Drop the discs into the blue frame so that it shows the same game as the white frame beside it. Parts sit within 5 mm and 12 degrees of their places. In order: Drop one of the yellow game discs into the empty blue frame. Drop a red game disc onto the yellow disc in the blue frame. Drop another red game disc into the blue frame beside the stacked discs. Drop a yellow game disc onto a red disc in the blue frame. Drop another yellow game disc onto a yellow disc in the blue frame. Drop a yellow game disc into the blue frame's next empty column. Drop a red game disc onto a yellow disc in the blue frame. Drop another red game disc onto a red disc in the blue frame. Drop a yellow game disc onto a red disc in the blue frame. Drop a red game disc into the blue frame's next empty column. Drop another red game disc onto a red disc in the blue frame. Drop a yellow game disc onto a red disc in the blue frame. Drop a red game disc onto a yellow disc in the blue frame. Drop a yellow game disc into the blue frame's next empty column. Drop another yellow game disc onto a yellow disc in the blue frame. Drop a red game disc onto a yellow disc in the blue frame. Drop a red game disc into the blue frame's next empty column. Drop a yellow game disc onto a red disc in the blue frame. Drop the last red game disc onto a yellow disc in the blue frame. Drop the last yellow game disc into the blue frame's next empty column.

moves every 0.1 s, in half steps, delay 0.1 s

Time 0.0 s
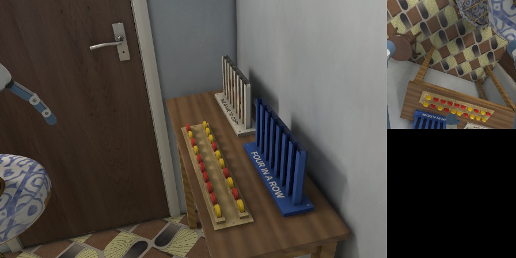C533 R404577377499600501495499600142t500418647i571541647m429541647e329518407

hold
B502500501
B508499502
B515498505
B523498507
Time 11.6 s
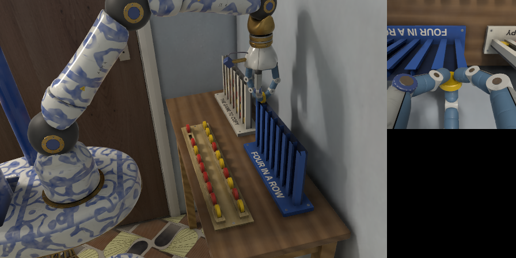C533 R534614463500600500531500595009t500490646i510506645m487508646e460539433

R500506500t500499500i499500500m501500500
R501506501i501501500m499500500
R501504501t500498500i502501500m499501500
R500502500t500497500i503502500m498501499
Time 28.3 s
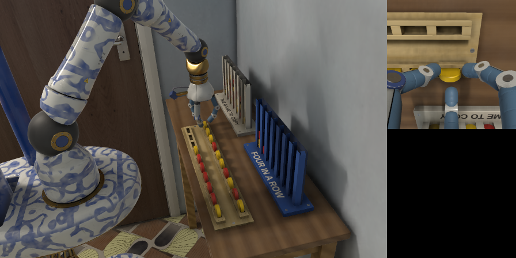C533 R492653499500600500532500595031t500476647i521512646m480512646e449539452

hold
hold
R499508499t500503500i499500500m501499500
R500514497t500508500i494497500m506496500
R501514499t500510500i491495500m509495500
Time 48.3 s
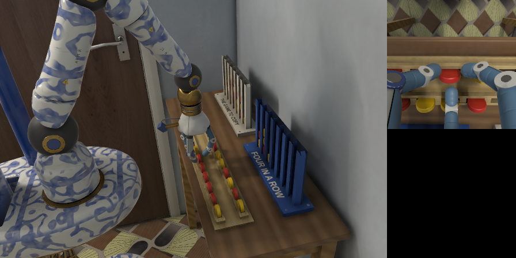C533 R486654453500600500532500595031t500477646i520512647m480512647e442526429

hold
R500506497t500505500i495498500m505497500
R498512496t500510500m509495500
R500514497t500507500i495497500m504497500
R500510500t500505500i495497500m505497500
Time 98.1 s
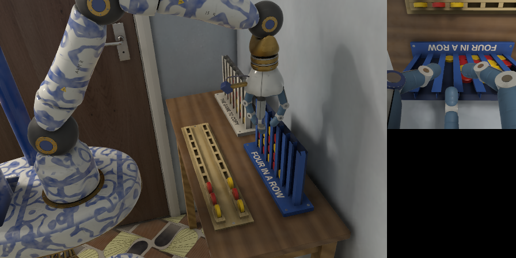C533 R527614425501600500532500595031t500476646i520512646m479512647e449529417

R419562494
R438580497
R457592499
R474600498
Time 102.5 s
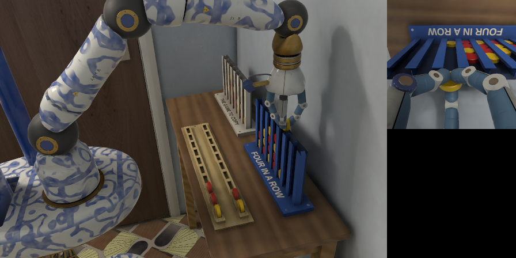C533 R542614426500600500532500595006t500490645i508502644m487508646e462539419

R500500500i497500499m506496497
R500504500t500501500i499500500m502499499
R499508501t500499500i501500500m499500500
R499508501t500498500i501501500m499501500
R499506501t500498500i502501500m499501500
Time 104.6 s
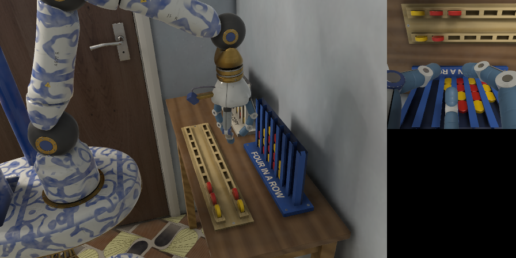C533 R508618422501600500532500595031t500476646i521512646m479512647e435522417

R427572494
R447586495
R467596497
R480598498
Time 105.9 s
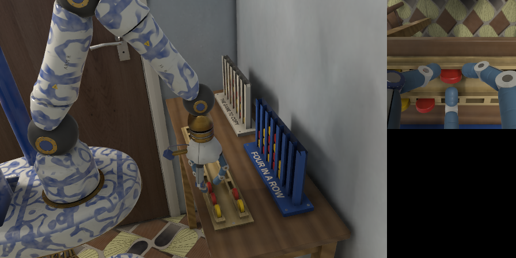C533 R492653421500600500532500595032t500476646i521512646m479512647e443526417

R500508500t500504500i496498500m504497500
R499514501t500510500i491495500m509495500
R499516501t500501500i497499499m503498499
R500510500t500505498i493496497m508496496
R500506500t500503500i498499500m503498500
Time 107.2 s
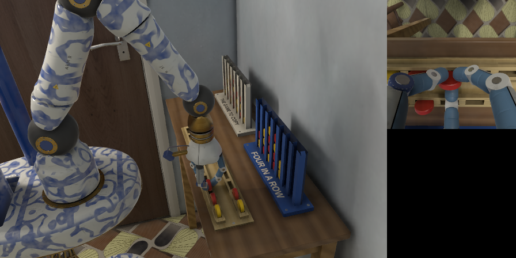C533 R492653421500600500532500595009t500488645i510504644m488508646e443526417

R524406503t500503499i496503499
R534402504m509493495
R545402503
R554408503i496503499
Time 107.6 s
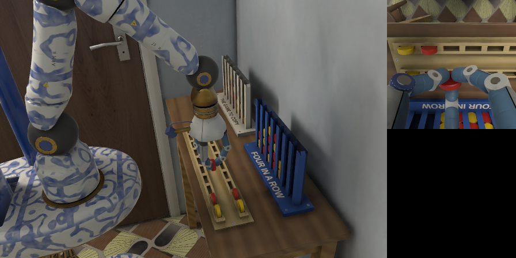C533 R496635421500600500532500595008t500488645i510503644m488508646e433521416

R565414505i495504499
R573420506
R581430509
R587440511
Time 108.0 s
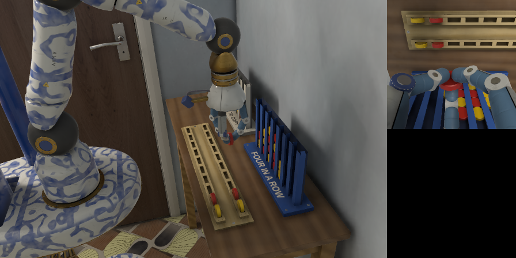C533 R509616422500600500532500595008t500489645i509504644m488507646e434522416

R597456512i496504499m509492494
R601472514
R596492514
R584508512i496498498m509495496
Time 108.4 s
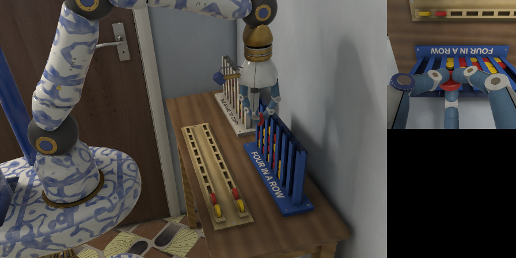C533 R528606424499600500532500595008t500489645i509504644m487507646e449529417

R560524508
R536532505
R516532503i495501498m509494495
R507528501
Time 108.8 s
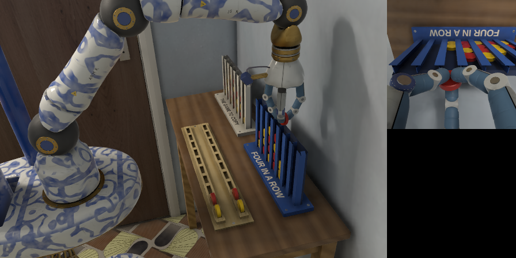C533 R541610426499600500532500595007t500489645i509502644m488508647e461538418

R501518501
hold
Ri495502499
Rm509493495
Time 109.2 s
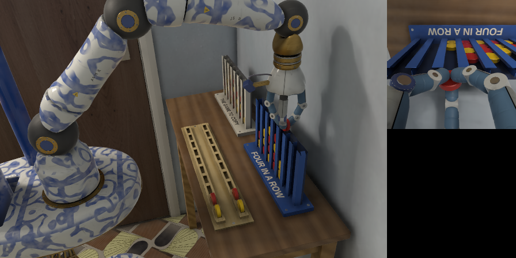C533 R542614426500600500532500595007t500489645i509502644m488507646e462539418

Ri496502499m506495496
R500504500t500501500i499500500m502498499
R501508501t500499500i501500500m500501500
R501508501t500498500m499501500
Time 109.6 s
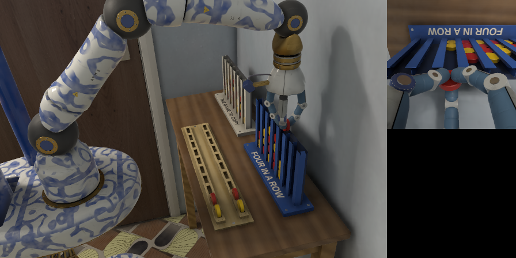C533 R542614426500600500532500595008t500489645i509503644m487508647e462539418

R500506503t500498500i502501500m499501500
R499504501t500497500i502502500m498501500
Rt500494500i506504500m495503499
Rt500492501i508507502m494503500
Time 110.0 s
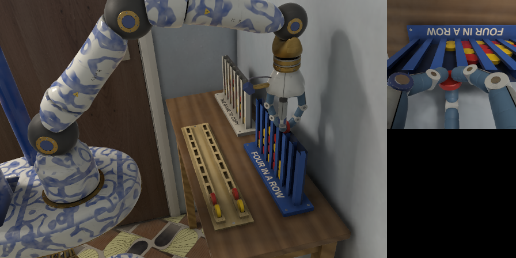C533 R542616426500600500532500595012t500486645i511503644m485509647e463539419

Rt500492501i508507502
Rt500495501
R499498499t500497501i503503501
R490490496i502502501m499500500
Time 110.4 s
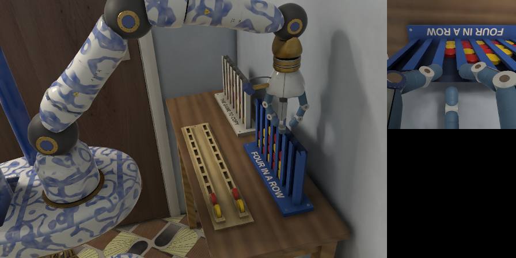C533 R542616426500600500532500595028t500477646i519510646m480512647e463539419

R477482493
R450482484
R425488475
R406498469
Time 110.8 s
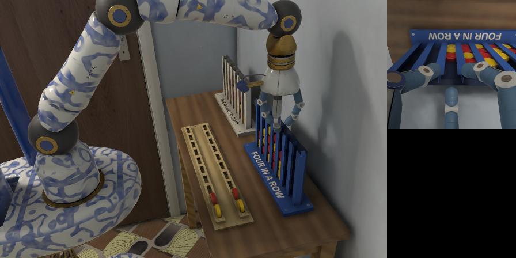C533 R537613425500600500532500595031t500476647i520511647m479512647e457535418

R401508467
R399520465
R402530465
R409542466
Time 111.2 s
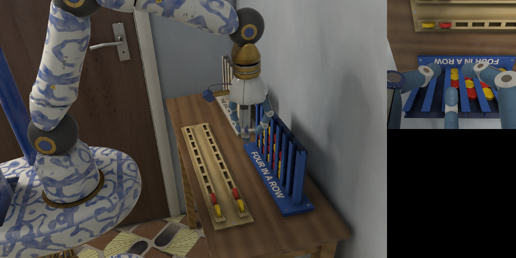C533 R517615418501600500532500595031t500476647i520512647m479512647e440524415

R416554467
R431572472
R447586478
R467596486
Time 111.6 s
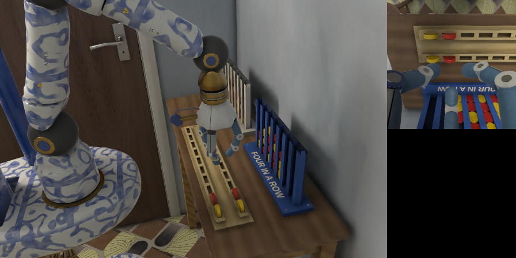C533 R499626412501600500532500595031t500476647i520512647m479512647e430520414

R481598494
R491584498
R496566499
R499548499
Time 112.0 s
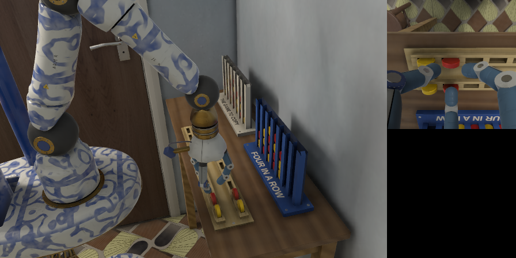C533 R494646410500600500532500595031t500476647i520512647m479512647e438524413

R500534500
R501518501
hold
hold
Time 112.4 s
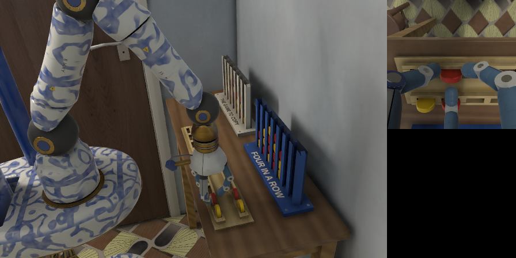C533 R494654410500600500532500595031t500476647i520512647m479512647e444526412

hold
hold
R500506500t500502500i498499500m502499500
R499514501t500508500i493496500m507496500
R499514501t500503499i498499499m502499499
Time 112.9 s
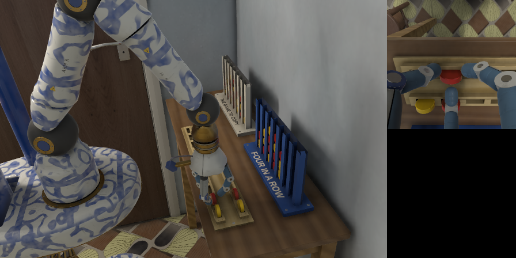C533 R494654410500600500532500595030t500477647i520511647m480511647e445527412

R500510500t500505498i494497497m507496497
R500506500t500503500i497498500m504498500
hold
Rt500502501
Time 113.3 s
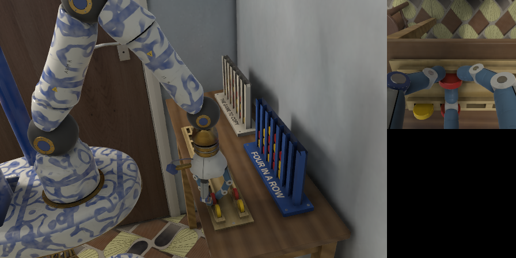C533 R494656410500600500532500595017t500483646i514508646m486508646e447528412

Rt500499500i500501500
R500498500t500503499i496498498m505497498
R500484500t500506497i492496496m509495495
R500466500
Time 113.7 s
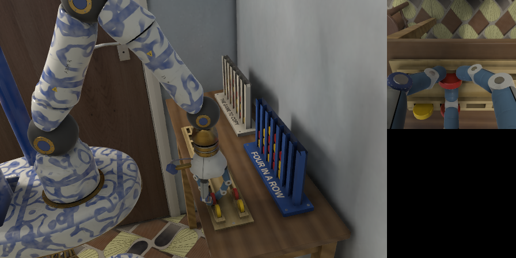C533 R494656410500600500532500595014t500484646i513507646m487507647e446527412

R506442500t500506498i493497497m509495495
R513420501
R524406503i495501499m509494495
R534402504m508494496
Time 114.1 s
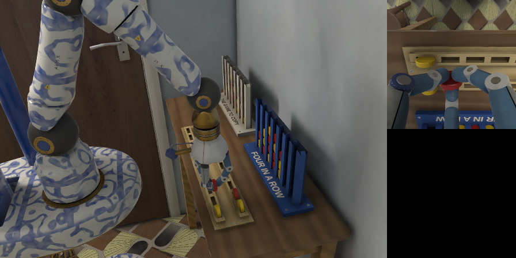C533 R496643410500600500532500595008t500488645i510503644m488508646e439524413

R547404505i495502499
R554408506
R563414508i495503498m509493494
R571420508
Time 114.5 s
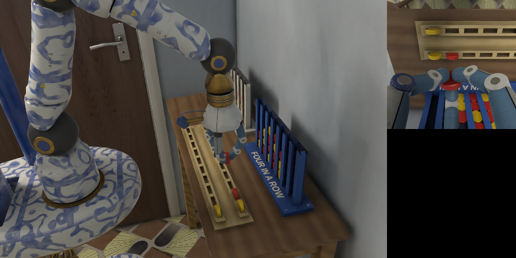C533 R506623411500600500532500595008t500488645i510504645m488508647e434522414

R581428509t500502499m508493495
R587440511
R596456514
R600472515e583546510
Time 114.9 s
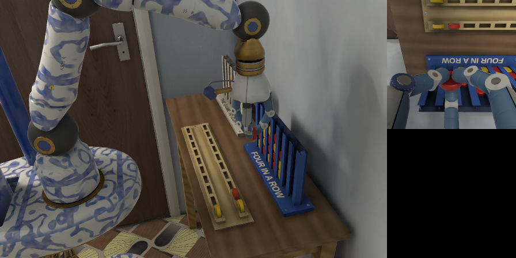C533 R522608413500600500532500595008t500488645i509504644m487507646e442525414

R596492514i496504499
R584508514
R560524508t500503498i496498498m509495495
R536534505
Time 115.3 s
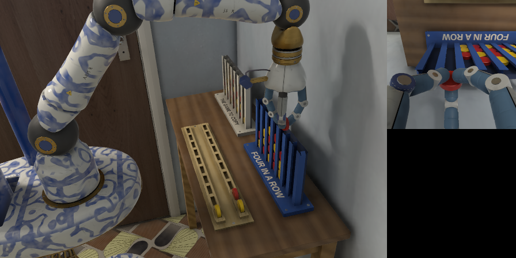C533 R541607416499600500532500595008t500488645i509505644m487507646e459536415

R516534501
R507528501
Ri495501499
R500506500
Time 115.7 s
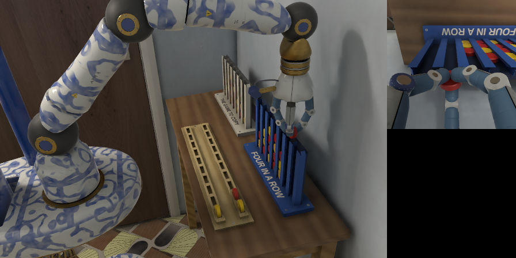C533 R544613417500600500532500595007t500489644i509502644m488508646e464540416

hold
hold
R500504500t500502499i496502499m506495497
R501508501t500501500i499501500m502498499
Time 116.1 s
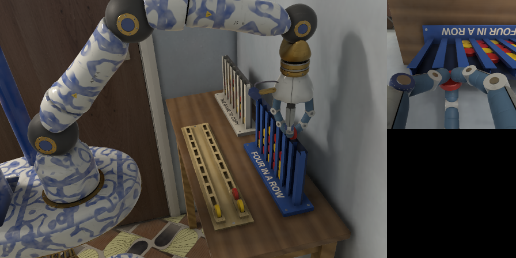C533 R544614417500600500532500595007t500489644i509502644m488508646e464540416

R501508501t500499500i501500500m499500500
R501506501t500498500i502501500m499501500
Rt500498500i502501500m499501500
Rt500497500i503502500m499501499
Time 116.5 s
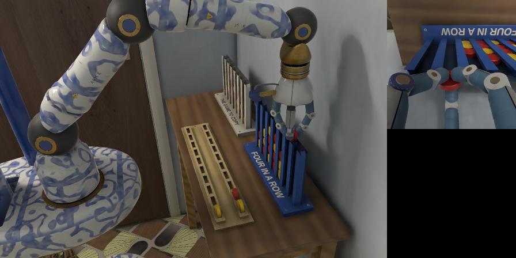C533 R544616417500600500532500595010t500487645i510503644m486509647e464540416

Rt500494501i506505501m495503500
Rt500492501i508507502m494503500
Rt500492501i507507502
R497498500t500495501i505505501
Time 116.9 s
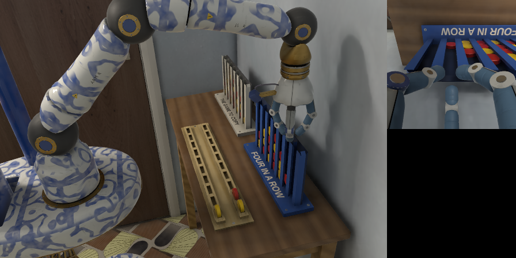C533 R544616417500600500532500595023t500480646i516508645m481511646e464540416

R490492496t500497501i503503501
R480484492
R454482485
R427486477
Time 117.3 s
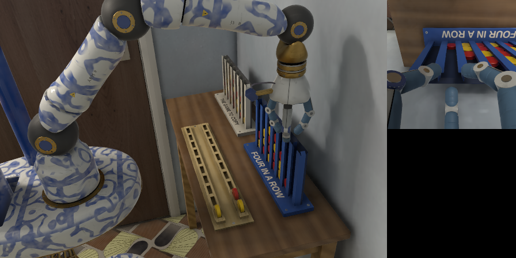C533 R541614416500600500532500595031t500476647i520511646m480512647e462538415

R406496466
R401508464
R402518462
R402528462
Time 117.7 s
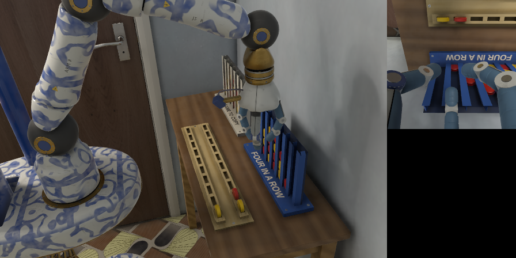C533 R522614409501600500532500595031t500476647i520512646m480512647e446527413

R408540462
R415552466
R429570471
R445584477
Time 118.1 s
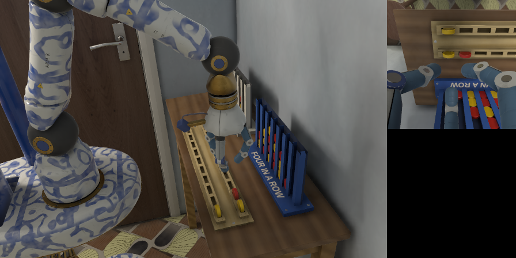C533 R503623402501600500532499595031t500476647i520512646m480512647e433521412

R465596485
R481598491
R491588495
R496570499
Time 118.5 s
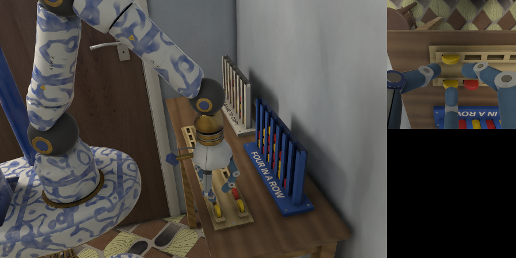C533 R496643399500600500532500595031t500476647i520512646m480512647e437523410

R499548501
R500536500
R500520500
hold
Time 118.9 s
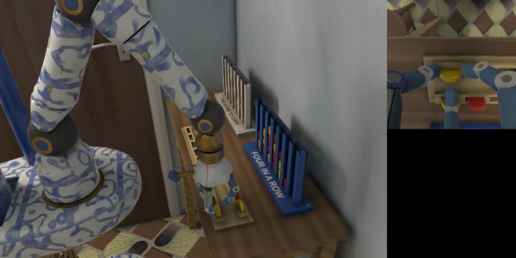C533 R496653399500600500532500595031t500476647i520512646m480512647e445527409

R500500500
hold
Rt500502500i499499500m501499500
R500506500t500507500i494497500m506496500
R499512501t500504500i497499500m503498500
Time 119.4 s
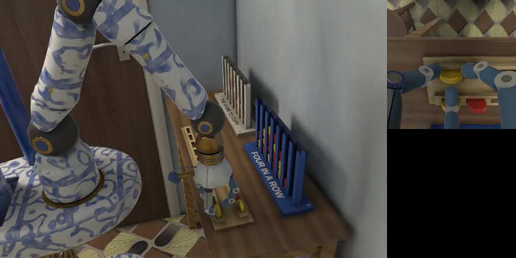C533 R496654399500600500532500595030t500477647i520511647m480512647e446527409

R499514501t500504499i494497498m506497498
R501512501t500503500i498498500m503499500
Rt500505500i496498500m504498500
R500502500i498498501
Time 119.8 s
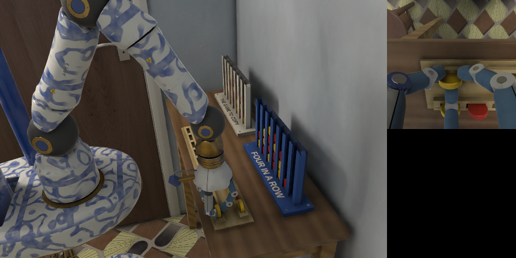C533 R496656399500600500532500595018t500483646i515509646m485509646e448528408

Rt500501500i499500500m500499500
Rt500503499i496498498m505497498
Rt500506497i492496495m509495495
R500488500
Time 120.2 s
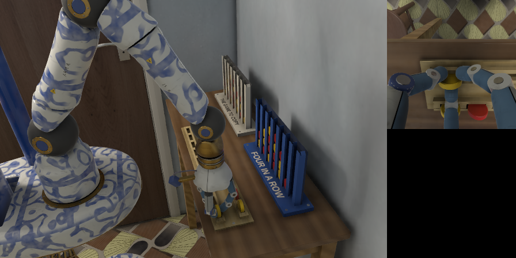C533 R496657399500600500532500595013t500486646i513507646m487508646e448529408

R500472500t500506497i493497497m509495495
R504446501t500504498i495500499m509494496
R510422504
R520406508
